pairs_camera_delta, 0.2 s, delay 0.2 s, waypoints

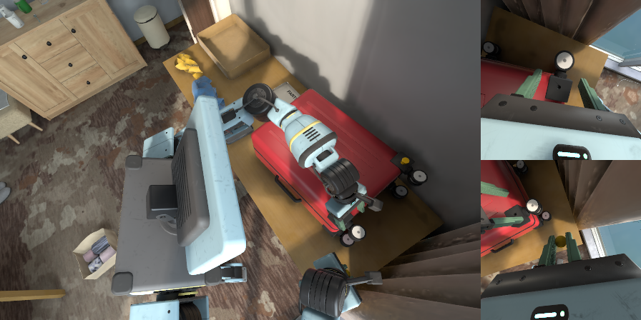R 271 293 655, 55 20 81, 39 80 -46, 19. L 337 175 778, 42 65 64, -76 63 -14, 72. Base. Camera 1068, -17 -43 -89

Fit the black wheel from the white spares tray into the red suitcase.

R: position x=+20 y=-65 z=+27 rotation rx=-0.1 ry=+0.0 rz=+0.0 grip=-19 | L: position x=-46 y=-86 z=+5 rotation rx=-0.9 ry=-4.7 rz=-8.5 | base forward=+0 left=+0 turn_left=+0.0
